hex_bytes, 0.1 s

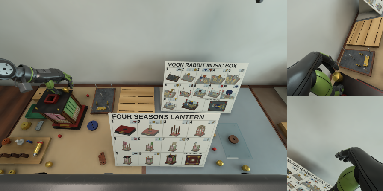R 290 111 434, 0 100 -1, 0 1 100, 96, tips 15 -12 123, 21 106 124, 4 106 125, -13 107 122, -28 104 102. L -377 467 363, 0 100 2, -65 2 -76, 37, tips 14 -20 125, 24 -73 126, 6 -72 125, -10 -40 66, -21 -39 59. Base. Head 0 55. Camera 683, 0 82 57, 100 0 0

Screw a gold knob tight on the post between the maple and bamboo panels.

8008008008008008000008008008008008008008008008008008008008008008007F78078047EA7EB71C9C5800800800800800800800800800800800800800800800800800800800800
